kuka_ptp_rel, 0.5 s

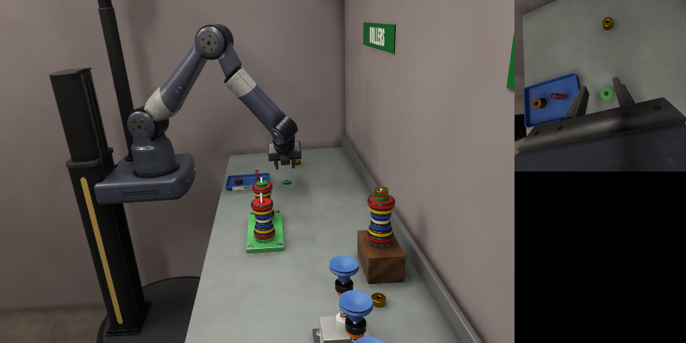R joints 13 53 87 46 60 46, 515 38 70, 0 64 -77, 100 0 0, 47. Torso joints 520. Base. Camera 487 -1329 580, -5 93 -36, 100 2 -9

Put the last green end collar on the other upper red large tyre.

PTP_REL {A1 0.16, A2 2.21, A3 -0.65, A4 0.57, A5 -1.00, A6 -1.38}
